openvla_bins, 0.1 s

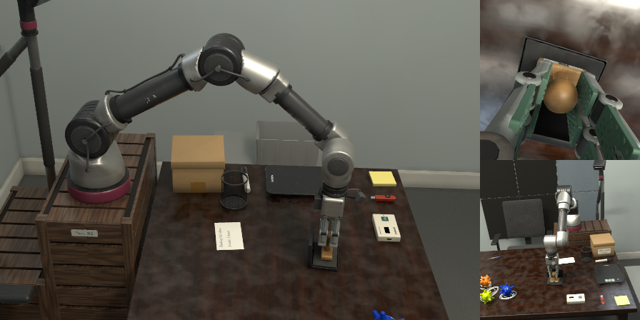R 240 207 1806, -3 85 52, -15 51 -85, 28. Camera 1184, 3 -85 -52

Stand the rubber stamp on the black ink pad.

128 128 128 128 128 128 107
